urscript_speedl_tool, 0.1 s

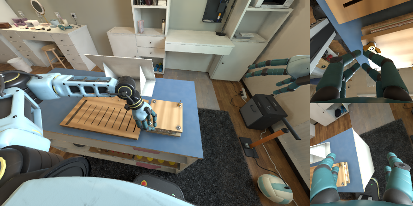R 416 241 320, -11 82 57, 87 35 -33, 112, tips 19 -66 131, 19 66 131, -19 66 131, -19 -66 131. L -22 444 236, 36 91 -18, 45 0 89, 3, tips 18 11 131, 19 -8 131, -19 -10 131, -19 8 131. Base. Head 17 50. Camera 1332, 0 76 65, 100 0 0

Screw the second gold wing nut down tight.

speedl(in_tool([0.000, 0.000, 0.000, 0.00, 0.00, 0.00]), a=5) # right
rq_move(0) # right
set_thumb([0.000, 0.000, 0.000]) # right
set_index([0.000, 0.000, 0.000]) # right
set_middle([0.000, 0.000, 0.000]) # right
set_ring([0.000, 0.000, 0.000]) # right
speedl(in_tool([-0.015, 0.001, -0.072, 0.02, 0.16, -0.68]), a=5) # left
rq_move(254) # left
set_thumb([-0.001, -0.035, -0.040]) # left
set_index([0.000, 0.088, -0.051]) # left
set_middle([0.000, 0.085, -0.058]) # left
set_ring([0.000, -0.095, -0.059]) # left
set_base([0.000, 0.000, 0.00])
set_head([0.00, 0.00])
